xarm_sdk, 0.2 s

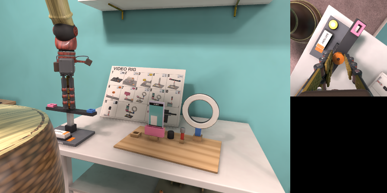R 495 113 937, 1 0 -100, 84 55 1, 29. Camera -148 -388 1142, 94 27 -22, 28 -96 3
arm.set_servo_cartesian([495.4, 112.8, 936.5, 179.6, -0.1, 123.2])
arm.set_gripper_position(188)

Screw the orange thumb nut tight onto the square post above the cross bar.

arm.set_servo_cartesian([494.8, 112.5, 936.9, 179.6, 0.0, 94.2])
arm.set_gripper_position(112)
